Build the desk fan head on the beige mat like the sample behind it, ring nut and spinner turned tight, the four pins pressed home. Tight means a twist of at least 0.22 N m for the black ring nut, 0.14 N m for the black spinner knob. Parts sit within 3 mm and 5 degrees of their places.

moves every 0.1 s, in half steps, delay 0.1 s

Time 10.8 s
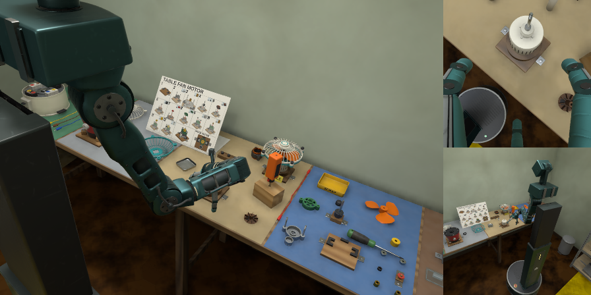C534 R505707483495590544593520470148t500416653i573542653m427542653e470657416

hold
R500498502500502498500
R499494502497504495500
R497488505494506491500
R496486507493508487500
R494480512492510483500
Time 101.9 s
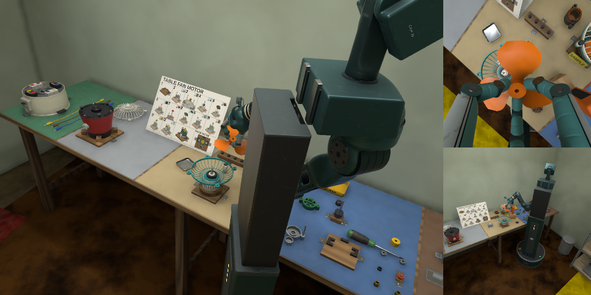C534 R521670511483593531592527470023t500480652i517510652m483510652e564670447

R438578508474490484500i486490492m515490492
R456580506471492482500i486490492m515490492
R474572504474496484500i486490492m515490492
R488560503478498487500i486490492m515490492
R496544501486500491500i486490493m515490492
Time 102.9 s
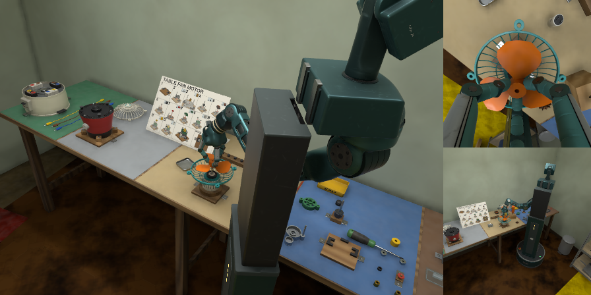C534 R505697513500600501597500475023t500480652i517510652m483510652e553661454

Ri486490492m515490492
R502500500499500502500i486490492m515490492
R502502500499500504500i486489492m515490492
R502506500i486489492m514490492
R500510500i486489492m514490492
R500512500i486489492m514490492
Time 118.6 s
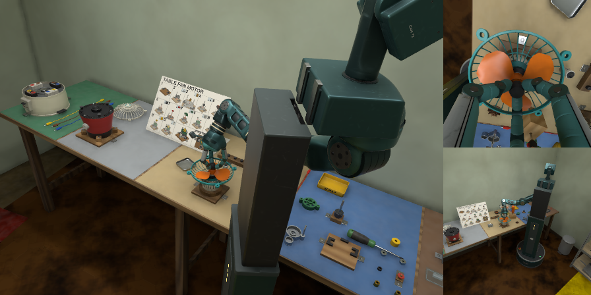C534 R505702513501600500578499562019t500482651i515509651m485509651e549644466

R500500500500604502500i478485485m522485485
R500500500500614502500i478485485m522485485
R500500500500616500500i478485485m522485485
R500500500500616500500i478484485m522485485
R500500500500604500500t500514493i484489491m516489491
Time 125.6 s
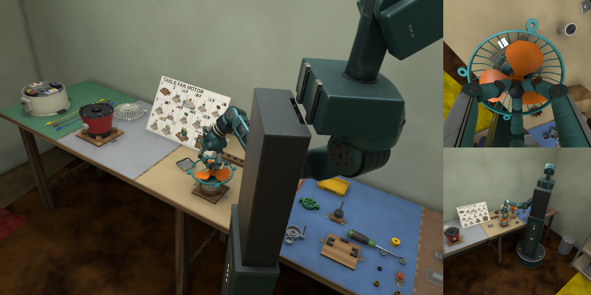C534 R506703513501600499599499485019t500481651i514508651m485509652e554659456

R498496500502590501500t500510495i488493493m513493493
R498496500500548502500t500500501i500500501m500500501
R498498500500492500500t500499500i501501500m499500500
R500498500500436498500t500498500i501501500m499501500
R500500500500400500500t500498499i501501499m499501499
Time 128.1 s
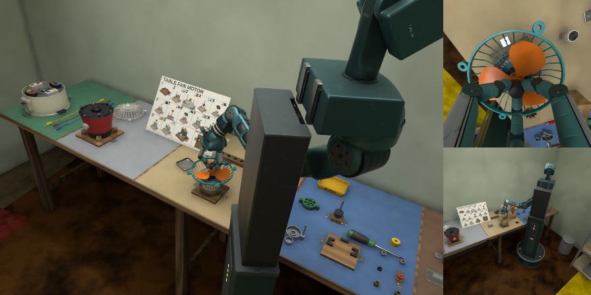C534 R506703513500600499600500495018t500481651i514508651m485509651e553658457

R498498500502606500500t500515492i481489488m520489487
R498498500502572501500t500506497i492496496m508495496
Rt500499500i501500500m499500500
R498498500500468500500t500499500
R500498500500418498500t500498500i501501500m499500500
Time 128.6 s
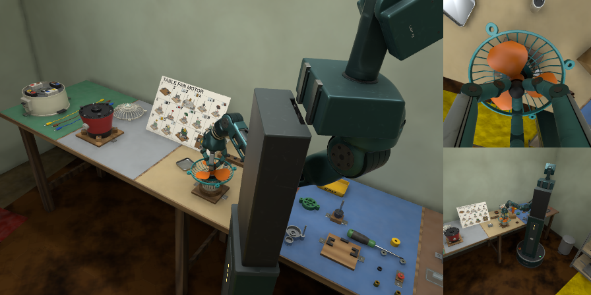C534 R505703513500600500579501439022t500480652i516509652m483510652e553665448

R500500502500392498500t500498500i501501500m499501500
R500500500498386500500t500496500i502501500m497502500
R500500500498386500500
R500500500498390500500t500501501i499499501m501499501
R500498500499400502500t500503501i497498501m503498501
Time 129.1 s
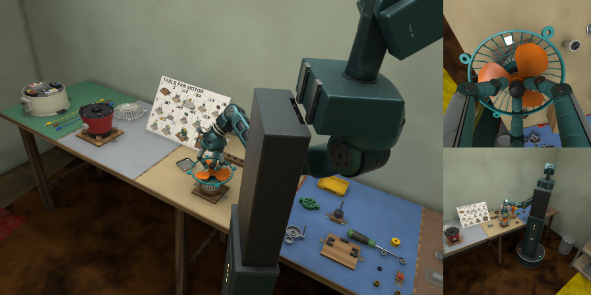C534 R505703513501600500595499530029t500476652i519511652m481511652e553656459

R500498500500412502500t500504500i496498500m504498500
R500500500500424500500t500505500i500500499
R500500498500450500500t500505498i493496496m507496496
R500498500500484500500t500512494i483490490m517490490
R500500500500526500500t500518490i474485483m526485483
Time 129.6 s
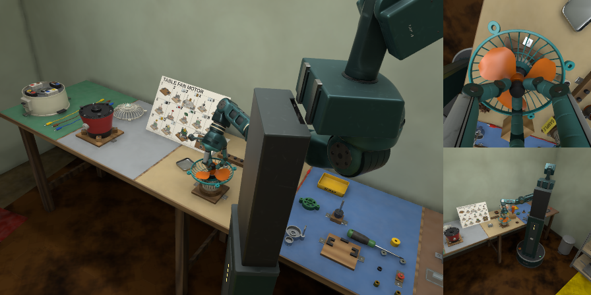C534 R506703513500600500559500581021t500481652i516509652m484509652e547637469

R500498500500558500500t500518490i473485483m526485482
R500498500500576500500t500518490
R500498500500592500500i475486484
R500498498500606500500m525486483
R500498498502614500500
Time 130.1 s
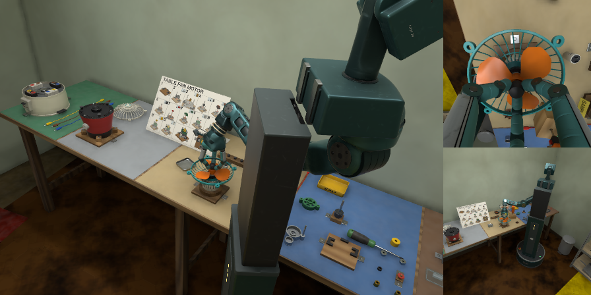C534 R506703513500600500594500533018t500481651i514508652m485509652e552651462

R500498498502614500500
R500498500500614500500
R498498500500604502500t500513493i482490489m518490489
R498498500502566501500t500504498i494497497m506497497
R498496500502516500500t500499500i501500500m499500500
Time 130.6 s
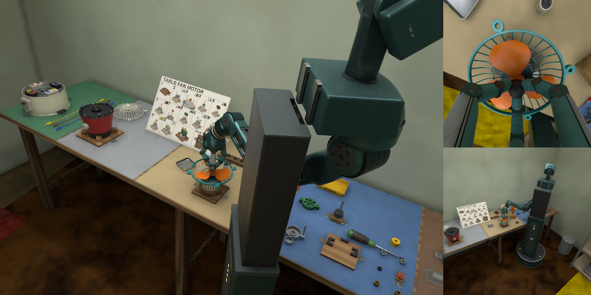C534 R506703513500600500581500441019t500481651i515509652m485509652e553664450

R500498502500456500500t500499500
R500498502498412500500t500498500i501500500m499501500
R502500500498392500500t500498500i501501500m499501500
R500500498500388500500t500495500i505503500m495503500
R500500500500386500500t500495501
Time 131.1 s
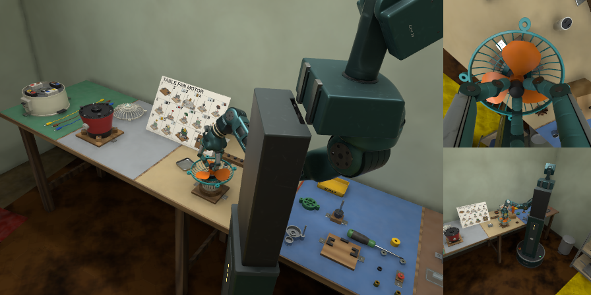C534 R506703513500600500600500494025t500478652i518510652m482510652e554661454

R500500500500390500500t500502501i497498500m503498500
R500498500498402500500i496498500m504498500
R498500500498414500500t500505500m504497500
R498498500500430500500t500505500i497498500m503498500
R500500498500456502500t500507497i492495496m509495496
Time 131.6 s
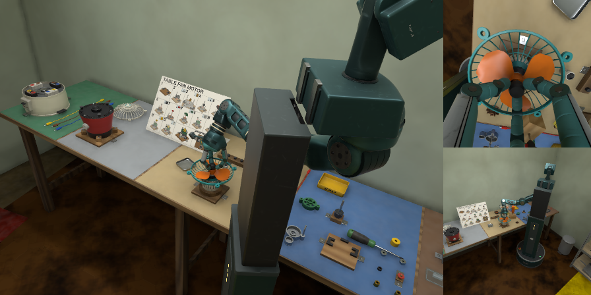C534 R505703513500600500568500573024t500479653i517510652m483510653e549643467

R502500500500492500500t500514493i482490490m519489489
R500500500500534500500t500513493i481489489m519489488
R500498500500562500500
R500498500500580500500t500513493i481489488m519489488
R500498500500596500500t500512494i483490490m518490490
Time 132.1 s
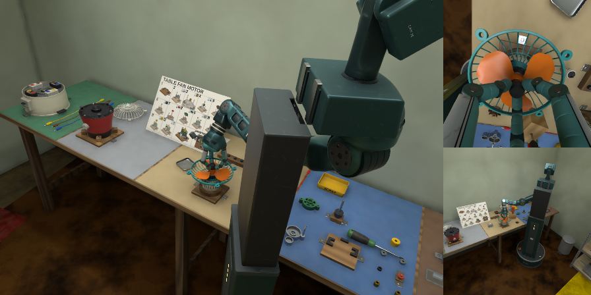C534 R506703513500600500580500560019t500482652i515509652m485509652e549644466

R500498500500608500500
R500498498502612500500t500514493i482490489m519489489
R500498500502612500500t500516492i479488487m521488487
R500498500500614502500t500518491i477487485m524486485
R500498500500598502500t500511495i486492492m515491492
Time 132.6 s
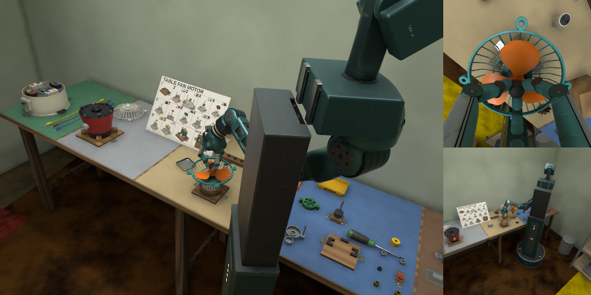C534 R506703513501600499595499469019t500482651i515509652m484509652e554661453

R500498500502556501500t500502499i498499499m503498499
R500498500502504500500t500499500i501500500m499500500
R500498500500446498500t500498500i501501500m499501500
R502500500500406498500t500498500i501501500m499501500
R500500500500390500500t500498500i502501500m498501500
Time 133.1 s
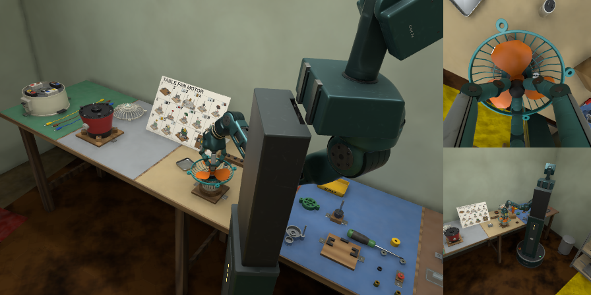C534 R506703513501600500591499459024t500479652i517510652m483510653e553664450

R500500500498388500500t500495500i504502500m496503500
R500500500498388500500t500495500i504502500
R500498500499392502500t500504500i496498500m504497500
R500498500500404502500t500504500i496498500m504497500
R499498502500414500500t500504500i496498500m505497500
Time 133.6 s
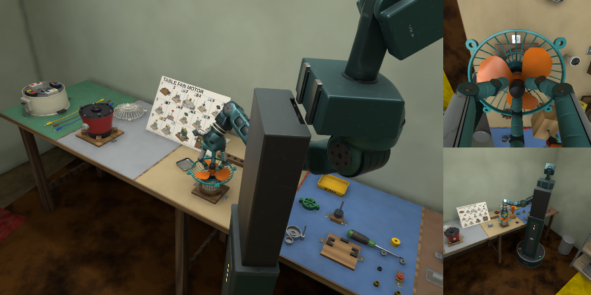C534 R506703513500600500584500553027t500477652i519511652m481511653e551651462

R500500500500436500500t500499500i499500500m501499500
R500498498500462500500t500507497i491495495m510494495
R500502498500500500500t500515493i482489489m520489488
R500500500500540500500
R500498498500568500500t500514493i480489488m521488487
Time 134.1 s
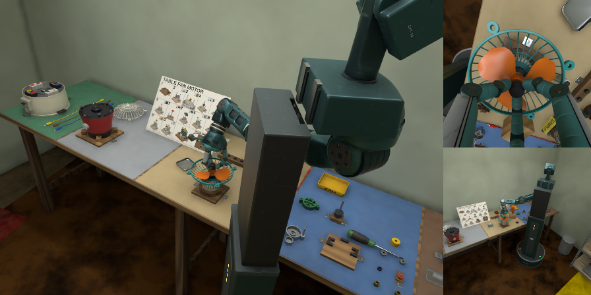C534 R506703513500600500563500578019t500481651i515509651m485509652e547637469

R500498498500584500500t500516492i480488487m521488486
R500498498500598500500i479488487m522488486
R500498500500610500500t500517492i478487486m523487485
R498498499502614500500t500518491i477487485m524486484
R498498499502614501500
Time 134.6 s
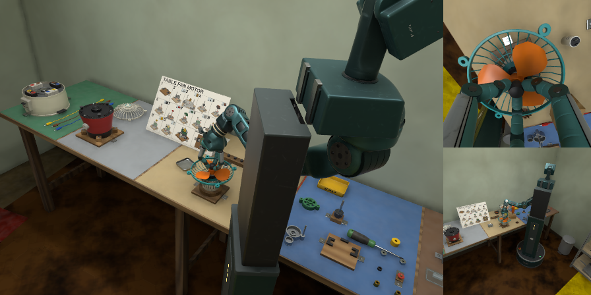C534 R506703513501600499600499504018t500481651i515508651m485508651e553656458

R498498500502614501500
R498498500500590502500t500510496i488493494m513493493
R498496500500548500500t500501500i500500501m500500501
R499498502500492498500t500499500i501500500m499500500
R500500502500436498500t500499499i501500499m499501499
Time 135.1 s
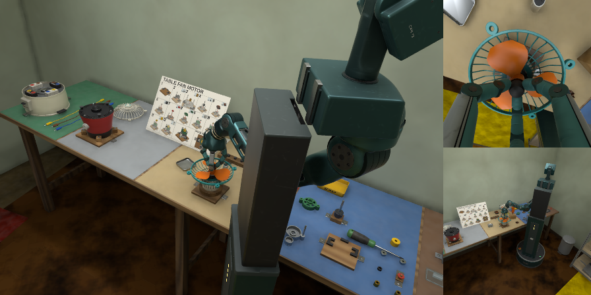C534 R505703513500600500579500438022t500480652i516509652m484509653e553665449

R502500500500400500500t500498500i501500499m499501499
R500500500500388500500t500497500i501501499m498501499
R500500500500388500500t500497500i502501500m498501500
R500500500500388502500
R500498500499394502500t500503501i498499501m502499501
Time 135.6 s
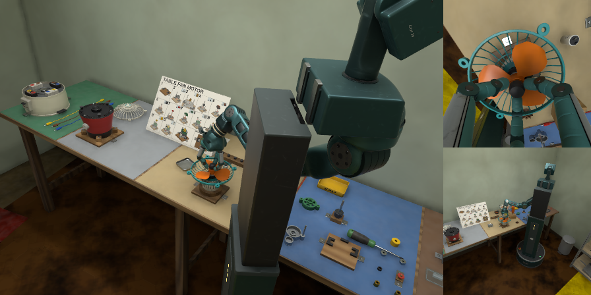C534 R505703513501600500597499522028t500476651i518511651m482511652e553657458

R500498500498408500500t500503501
R500498502500418500500t500503501i497498501m503498501
R500500500500442500500t500505500i497498500m503498500
R500500498500474500500t500505497i493496496m507496496
R500500498500494500500t500512494i484491490m517490490
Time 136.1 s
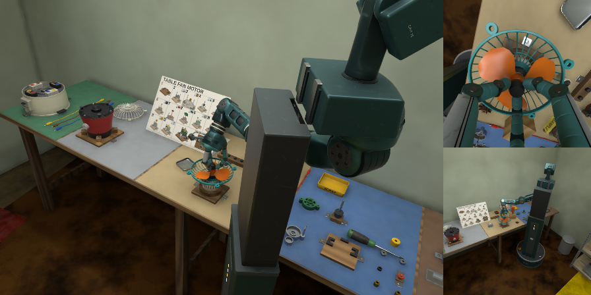C534 R505703513500600500560500580022t500480653i517510653m483510653e547638469

Rt500517491i477487485m523487485
Rt500518491i476486484m524486484
R500498498500502500500i476486484m524486484
R500498498500524500500t500518490
R500498498500556500500
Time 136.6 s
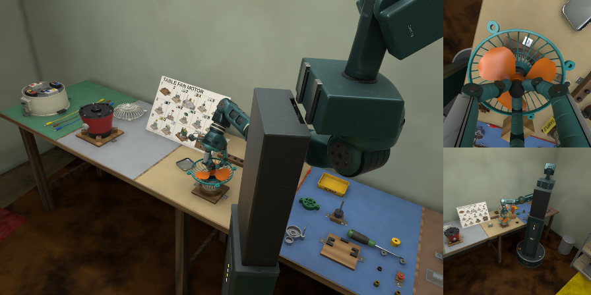C534 R506703513500600500561500579019t500482651i515509651m485508652e547637469

R500496498500578500500
R500498498500594500500
R500498500502604500500
R500496498502610500500
R500496498502612501500
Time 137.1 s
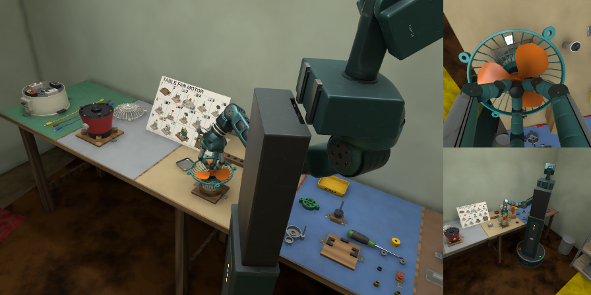C534 R506703513501600500599499513018t500481651i515508651m485508652e553655459

R498498500500612502500
R498496500500604500500t500514493i482490489m518490489
R498496500502568500500t500505498i494496497m507496497
R498496500502522500500t500499500i501500500m499500500
R500498500500462500500t500499500
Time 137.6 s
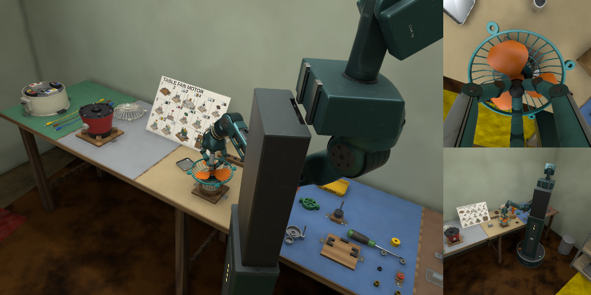C534 R505703513500600500578500438020t500481652i516509652m484509652e553665449

R500498500500414500500t500498500i501500500m499500500
R500500502500392500500t500498499i501500499m499501499
R500500500498388500500t500496499i502501499m497502499
R500500500498388500500t500497500i502501499
R500500500500390502500t500500502i499499501m501500501
